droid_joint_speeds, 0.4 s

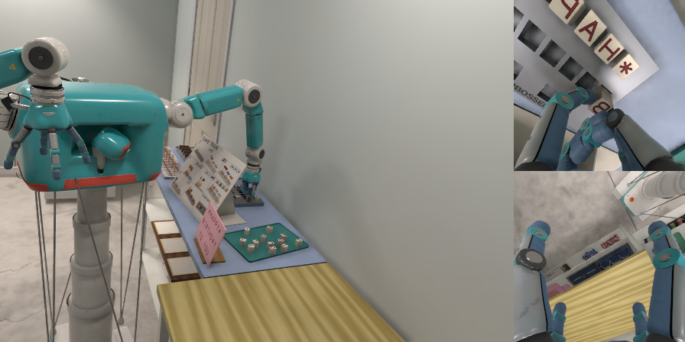R joints 91 52 -50 94 103 -115 -24, 442 -197 442, 0 0 -100, 0 100 0, 126, tips 0 -73 123, 72 0 123, 0 72 123, -72 0 123. L joints 16 112 -111 95 20 18 -34, -5 692 44, 2 0 -100, 21 98 0, 0, tips 0 -24 79, 13 0 123, 0 5 96, -13 0 124. Torso joints 539. Base. Camera 1288 -327 759, -73 59 -34, 58 80 15

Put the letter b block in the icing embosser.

[0.00, -0.01, 0.00, 0.00, 0.00, 0.00, 0.00, 0.00, 0.000, 0.000, 0.000, 0.000, 0.000, 0.000, 0.000, 0.000, 0.000, 0.000, 0.000, 0.000, -0.01, -0.11, -0.01, -0.08, 0.16, 0.00, -0.12, 1.00, 0.000, 0.000, 0.000, 0.027, 0.000, 0.019, 0.000, 0.000, 0.000, -0.030, 0.000, 0.017, 0.000, 0.000, 0.000, 0.000]
